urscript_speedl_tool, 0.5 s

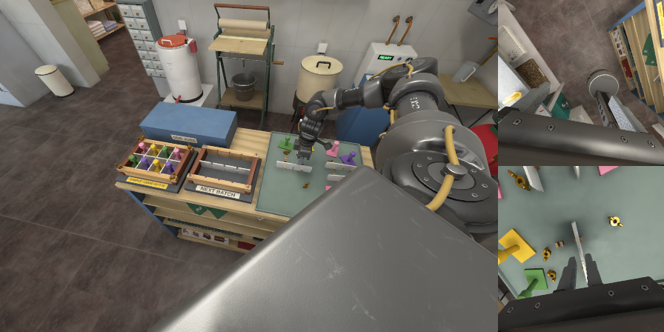R 233 664 537, 0 100 0, -21 0 -98, 17. L -603 248 -64, 0 100 0, 81 0 59, 110. Base. Head -36 53. Camera 1606, 0 80 61, 100 0 0

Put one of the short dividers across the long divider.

speedl(in_tool([0.000, 0.000, 0.070, 0.00, 0.00, 0.00]), a=5) # right
rq_move(215) # right
speedl(in_tool([0.000, 0.000, 0.000, 0.00, 0.00, 0.00]), a=5) # left
rq_move(0) # left
set_base([0.000, 0.000, 0.000])
set_head([0.00, 0.00])
